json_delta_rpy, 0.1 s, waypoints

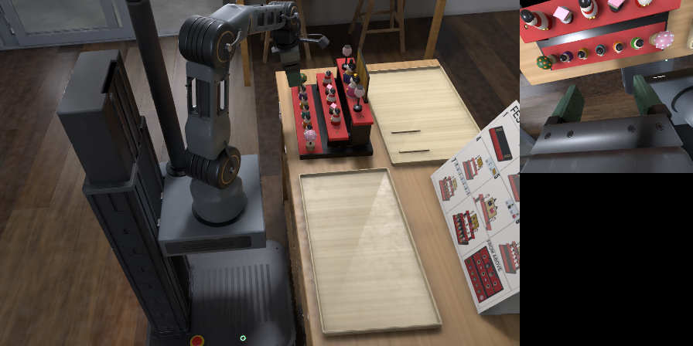R 305 315 197, 16 -1 -99, -4 -100 1, 79. Base. Camera 175 -831 962, 0 70 -72, 100 -6 -6

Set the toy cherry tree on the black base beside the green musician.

{"arm": {"position": {"x": -2.6, "y": 12.5, "z": 19.6}, "rotation": {"roll": 0.2, "pitch": -0.8, "yaw": 0.0}, "grip": 1.00}, "base": {"forward": -0.3, "left": 0.0, "turn_left": 0.0}}
